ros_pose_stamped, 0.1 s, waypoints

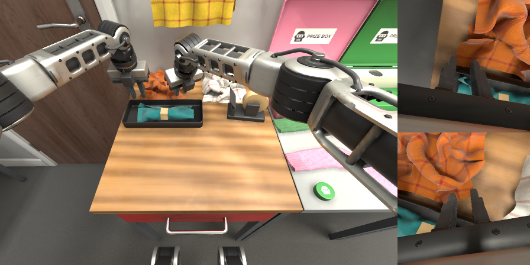R 626 66 841, 36 20 -91, 49 -87 0, 23. L 607 214 841, 11 0 -99, 4 -100 0, 23. Base. Head 0 52. Camera 115 0 1250, 62 0 -79, 0 -100 0
right_pose: {position: {x: 0.6259, y: 0.0660, z: 0.8406}, orientation: {x: -0.944, y: -0.250, z: -0.207, w: 0.052}}
right_gripper: {position: 0.0227}
left_pose: {position: {x: 0.6070, y: 0.2140, z: 0.8414}, orientation: {x: 0.998, y: 0.022, z: 0.055, w: 0.001}}
left_gripper: {position: 0.0233}
base: {forward: 0.0000, left: 0.0000, turn_left: 0.000}
head: {pan: 0.000, tilt: 0.908}

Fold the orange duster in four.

right_pose: {position: {x: 0.6319, y: 0.0680, z: 0.8266}, orientation: {x: -0.944, y: -0.256, z: -0.202, w: 0.052}}
left_pose: {position: {x: 0.6090, y: 0.2140, z: 0.8254}, orientation: {x: 0.998, y: 0.023, z: 0.054, w: 0.000}}
base: {forward: 0.0001, left: 0.0000, turn_left: 0.000}
head: {pan: 0.000, tilt: 0.914}
